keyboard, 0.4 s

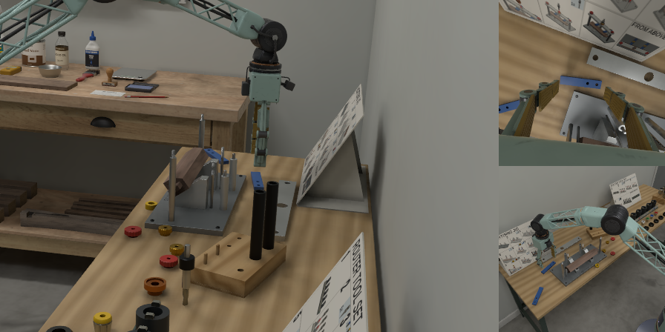R 64 620 2058, -1 100 -2, 6 -2 -100, 118. Camera 1558, 2 30 95, 100 -6 0

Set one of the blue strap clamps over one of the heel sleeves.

> d1 f33 w1 z40
